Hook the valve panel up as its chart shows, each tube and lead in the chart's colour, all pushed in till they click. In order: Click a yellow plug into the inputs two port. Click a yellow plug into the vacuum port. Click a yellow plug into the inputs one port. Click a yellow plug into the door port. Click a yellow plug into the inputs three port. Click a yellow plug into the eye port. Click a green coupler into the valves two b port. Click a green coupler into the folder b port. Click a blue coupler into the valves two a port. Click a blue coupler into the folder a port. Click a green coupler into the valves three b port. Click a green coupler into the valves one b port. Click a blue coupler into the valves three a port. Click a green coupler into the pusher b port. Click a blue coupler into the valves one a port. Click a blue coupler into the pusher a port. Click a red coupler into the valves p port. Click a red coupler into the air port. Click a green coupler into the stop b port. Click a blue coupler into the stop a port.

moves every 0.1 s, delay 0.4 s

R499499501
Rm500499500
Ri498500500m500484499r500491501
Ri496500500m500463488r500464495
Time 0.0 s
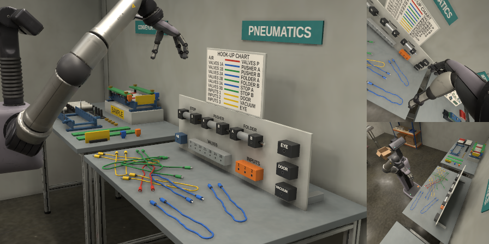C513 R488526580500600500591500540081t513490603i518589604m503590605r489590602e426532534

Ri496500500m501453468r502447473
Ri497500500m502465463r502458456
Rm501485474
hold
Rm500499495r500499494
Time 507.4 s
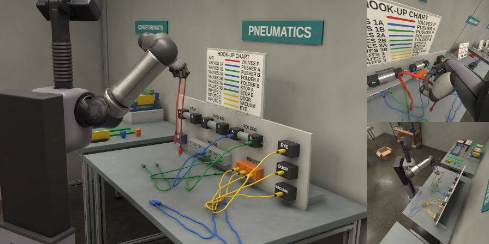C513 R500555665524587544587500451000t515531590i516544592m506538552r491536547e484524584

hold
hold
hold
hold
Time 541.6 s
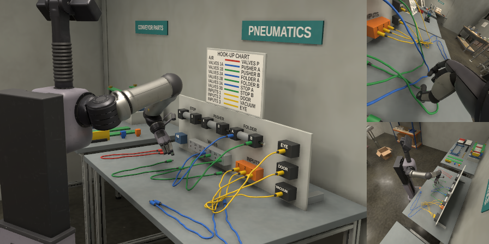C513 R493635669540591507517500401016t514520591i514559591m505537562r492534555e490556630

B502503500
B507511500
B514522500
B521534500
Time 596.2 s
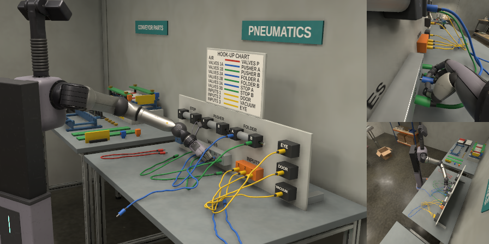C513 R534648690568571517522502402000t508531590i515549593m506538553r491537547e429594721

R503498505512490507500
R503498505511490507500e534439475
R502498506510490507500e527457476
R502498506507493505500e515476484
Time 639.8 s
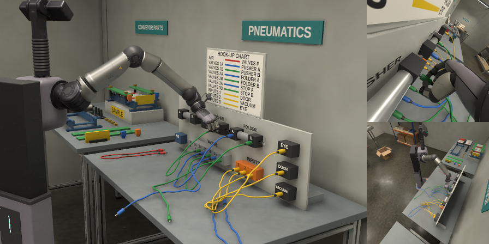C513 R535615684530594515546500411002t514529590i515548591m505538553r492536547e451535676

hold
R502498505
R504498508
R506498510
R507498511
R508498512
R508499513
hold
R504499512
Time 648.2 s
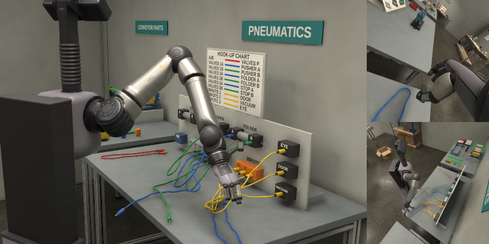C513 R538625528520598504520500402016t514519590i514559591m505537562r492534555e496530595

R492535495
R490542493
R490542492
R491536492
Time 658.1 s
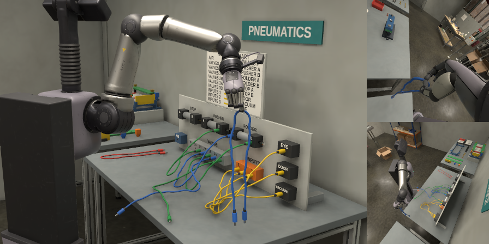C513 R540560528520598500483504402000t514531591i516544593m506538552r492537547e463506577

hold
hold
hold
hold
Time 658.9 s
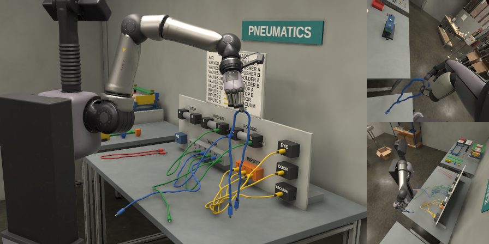C513 R540560528520598500483504402000t514531591i516544593m506538552r492536547e463506577

hold
hold
hold
hold
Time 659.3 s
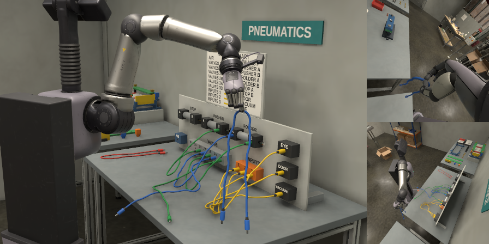C513 R540560528520598500483504402000t514531591i516544593m506538552r492536547e463506577

hold
hold
hold
hold
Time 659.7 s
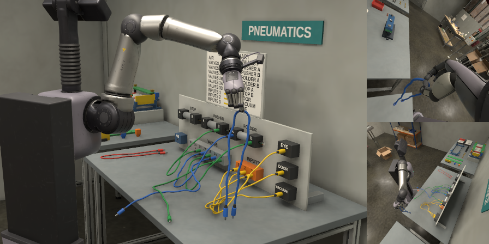C513 R540560528520598500483504402000t514531591i516544593m506538552r492536547e463506577

hold
hold
hold
hold
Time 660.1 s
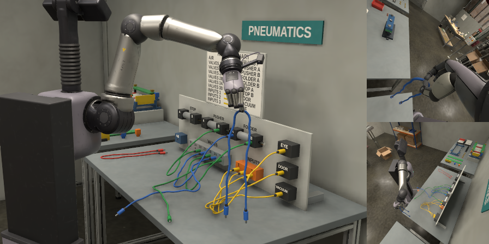C513 R540560528520598500483504402000t514531591i516544593m506538552r492536547e463506577

hold
hold
hold
hold
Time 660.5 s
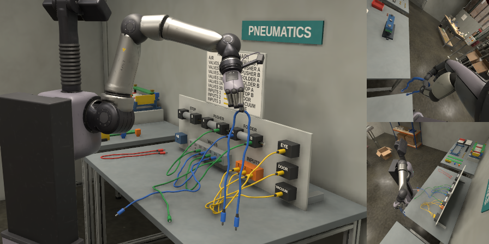C513 R540560528520598500483504402000t514531591i516544593m506538552r492536547e463506577

hold
hold
hold
hold
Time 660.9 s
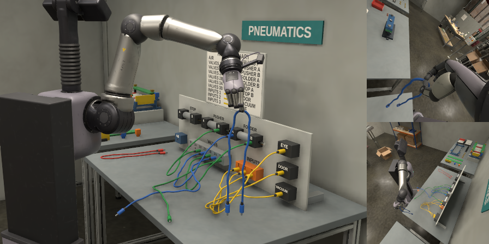C513 R540560528520598500483504402000t514531591i516544593m506538552r492536547e463506577

hold
hold
hold
hold
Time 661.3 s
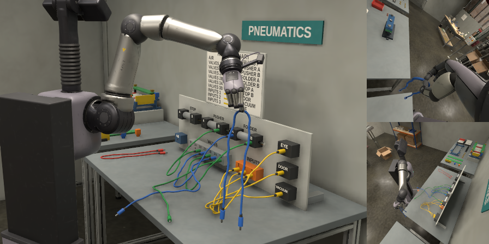C513 R540560528520598500483504402000t514531591i516544593m506538552r492536547e463506577

hold
hold
hold
hold
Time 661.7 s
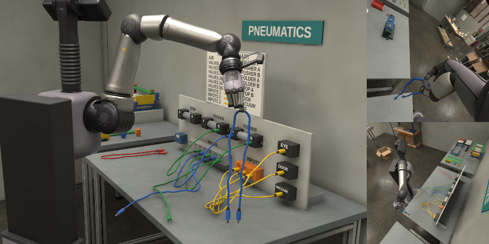C513 R540560528520598500483504402000t514531591i516544593m506538552r492536547e463506577

hold
hold
hold
hold
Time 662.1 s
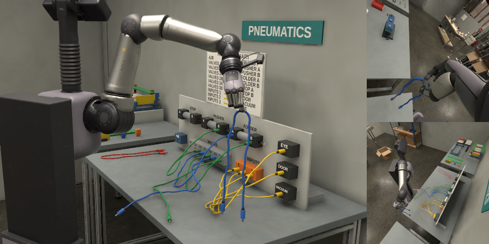C513 R540560528520598500483504402000t514531591i516544593m506538552r492536547e463506577

hold
hold
hold
hold
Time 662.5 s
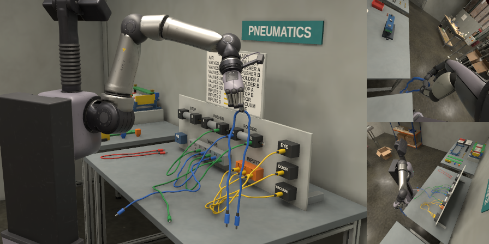C513 R540560528520598500483504402000t514531591i516544593m506538552r492536547e463506577

hold
hold
hold
hold
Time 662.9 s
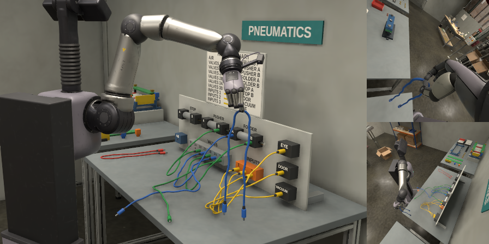C513 R540560528520598500483504402000t514531591i516544593m506538552r492536547e463506577

hold
hold
hold
hold
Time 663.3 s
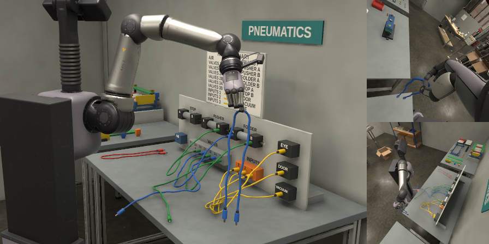C513 R540560528520598500483504402000t514531591i516544593m506538552r492536547e463506577

hold
hold
hold
hold
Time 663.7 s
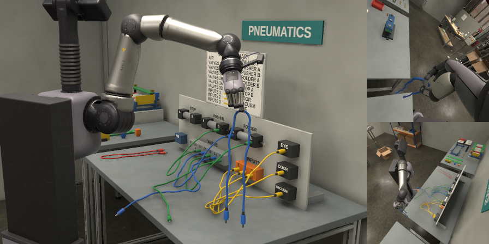C513 R540560528520598500483504402000t514531591i516544593m506538552r492536547e463506577

hold
hold
hold
hold
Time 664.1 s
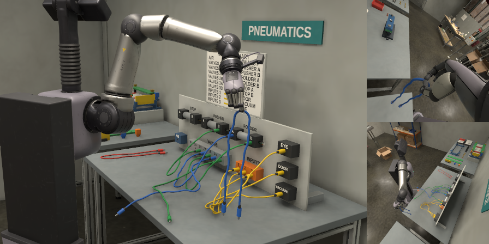C513 R540560528520598500483504402000t514531591i516544593m506538552r492536547e463506577

hold
B502503500
B505508500
B509516500
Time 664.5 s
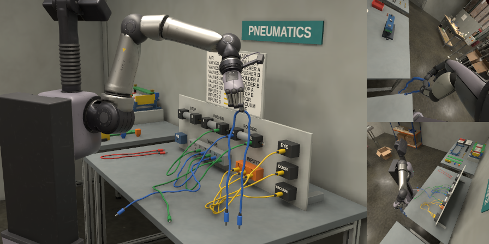C513 R540560528520598500483504402000t514531591i516544593m506538552r492536547e463506577

B513523500
B517531501
B521537501
B525543501
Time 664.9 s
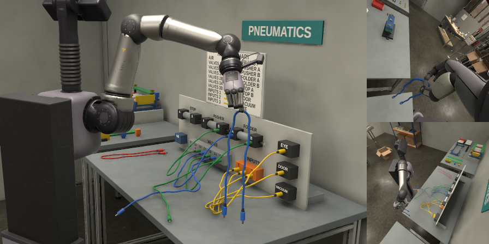C513 R539560529520598501483504402000t514531591i516544593m506538552r492536547e461506580

B528548500
R500499502 B531553500
B533557501
B534561501
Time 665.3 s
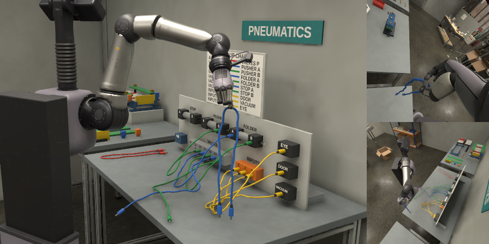C513 R531560543520598500483504402000t514531591i516544593m506538552r492536547e453506595

B535563501
B537564501
B537564501
B537564501
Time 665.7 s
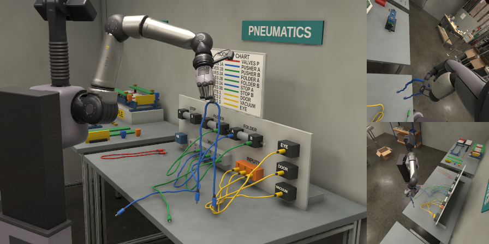C513 R519560566520598500483504401000t514531591i516544593m506538552r492536547e440506619

B536564501
B536562501
B534558500
B531554500
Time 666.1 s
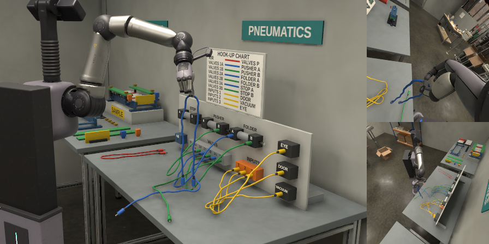C513 R504560593520598500484504401000t514531591i516544593m506538552r492536547e425506645

B528550501
B526546501
B523540501
B519533500
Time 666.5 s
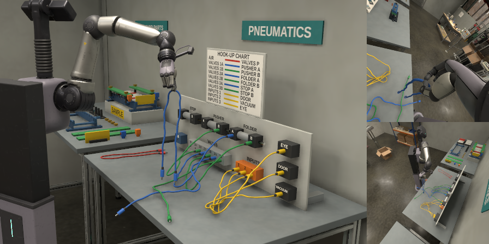C513 R488560622520598500484504401000t514531591i516544593m506538552r492536547e412506670

B515526500
B511519500
B507512500
hold
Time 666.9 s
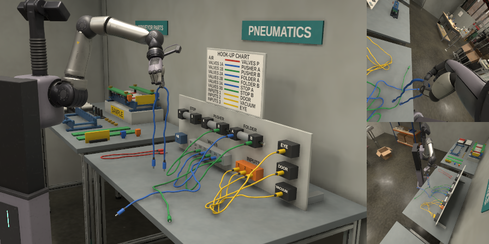C513 R479560637520598500484504401000t514531591i516544593m506538552r492536547e402506687

hold
hold
hold
hold
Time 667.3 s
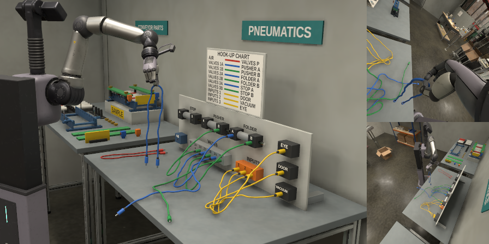C513 R475560645520598500484504401000t514531591i516544593m506538552r492536547e399506693

hold
hold
hold
hold
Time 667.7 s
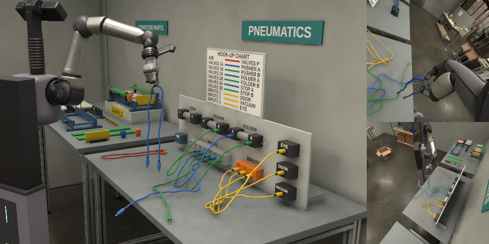C513 R476560644520598501484504401000t514531591i516544593m506538552r492536547e399506693

hold
R499499501
hold
hold
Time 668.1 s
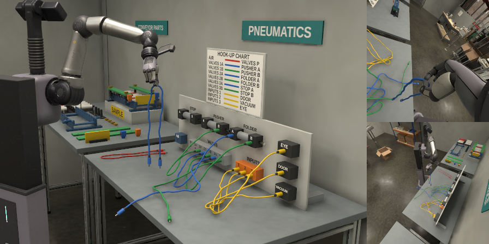C513 R476560644520598501484504401000t514531591i516544593m506538552r492536547e399506693

hold
hold
hold
hold
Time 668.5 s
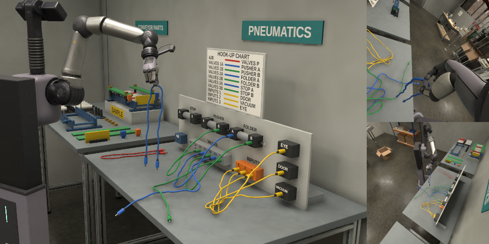C513 R476560644520598501484504401000t514531591i516544593m506538552r492536547e399506693

hold
hold
hold
hold
